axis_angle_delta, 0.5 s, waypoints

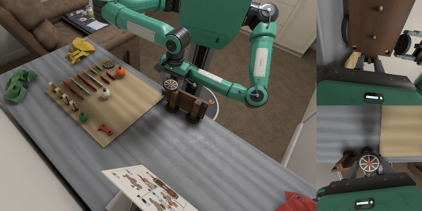R 563 -62 171, -1 0 -100, -21 -98 0, 67. L 517 -96 67, 96 -27 0, -1 -1 100, 28. Camera 1125 46 724, -61 -17 -78, -34 94 6

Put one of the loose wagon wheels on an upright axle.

right position: 0.6 11.9 -0.6; rotation: 0.00 -0.86 -0.51 0.7; gripper: 5.7
left position: -0.1 0.0 0.1; rotation: 0.55 -0.45 -0.70 0.7; gripper: 0.0
